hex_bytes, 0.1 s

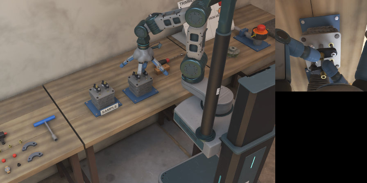R 11 1067 1374, 0 100 0, -30 0 -95, 11, tips 0 -15 128, 124 0 139, 0 15 128, -124 0 138. Base. Camera 2018, -1 66 75, 100 2 0

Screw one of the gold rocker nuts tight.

7FE7FF804800800560F2380081A8018008008008007E9800800800800800800800
